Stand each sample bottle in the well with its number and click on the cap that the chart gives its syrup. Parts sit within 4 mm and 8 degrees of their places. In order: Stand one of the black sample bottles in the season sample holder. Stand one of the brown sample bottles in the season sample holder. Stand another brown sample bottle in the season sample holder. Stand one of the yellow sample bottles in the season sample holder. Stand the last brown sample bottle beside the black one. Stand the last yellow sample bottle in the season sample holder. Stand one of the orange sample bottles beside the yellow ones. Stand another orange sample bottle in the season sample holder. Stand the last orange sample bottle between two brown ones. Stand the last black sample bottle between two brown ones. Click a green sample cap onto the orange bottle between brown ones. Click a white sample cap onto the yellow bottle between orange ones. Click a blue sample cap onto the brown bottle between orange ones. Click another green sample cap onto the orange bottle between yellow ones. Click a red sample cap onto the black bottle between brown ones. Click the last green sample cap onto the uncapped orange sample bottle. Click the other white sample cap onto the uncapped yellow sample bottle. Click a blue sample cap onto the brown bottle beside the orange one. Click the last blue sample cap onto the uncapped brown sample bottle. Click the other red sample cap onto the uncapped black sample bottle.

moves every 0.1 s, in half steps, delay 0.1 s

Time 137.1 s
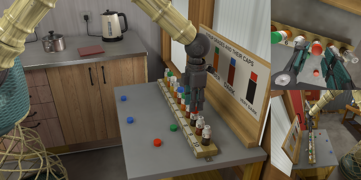C529 R546627444500600500515500401047e456494461

R436500511e466468515
R436524511
R444550509
R460568507
R478574502
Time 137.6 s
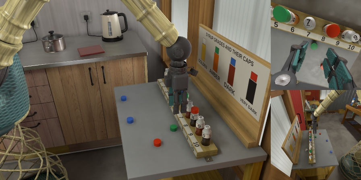C529 R530632447500600500515500401050e449488463

R488564502
R494546502
R498524502
R498508500
hold
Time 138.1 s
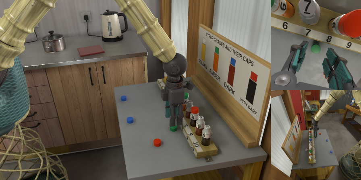C529 R528645447499600500515500401050e455494462

hold
hold
R500512502
R500526502
R500534500
R500532500
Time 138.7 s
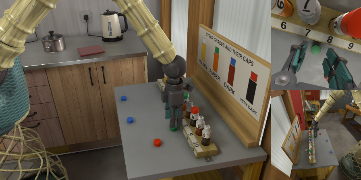C529 R528648447500600500515500401050e457496461

R498528502
R498520502
R498510500
hold
hold
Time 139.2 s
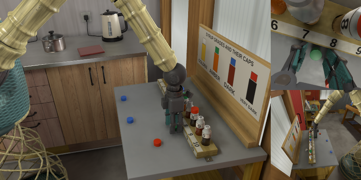C529 R528655447499600500515500401050e460500461

R498500500500500500460
R498500500500500500460
R500500500500500500460
R500498502500500500473
hold
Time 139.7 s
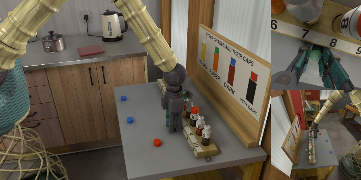C529 R528655447499600500515500401027e461500460

hold
R498490500
R500472500
R500448506
R502426514
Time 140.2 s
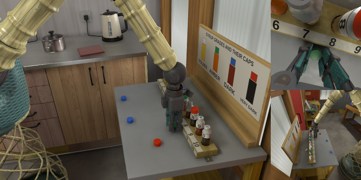C529 R528652447499600500515500401027e459498461

R504412528e455456533
R509412542
R513422558
R515436572
R517452582
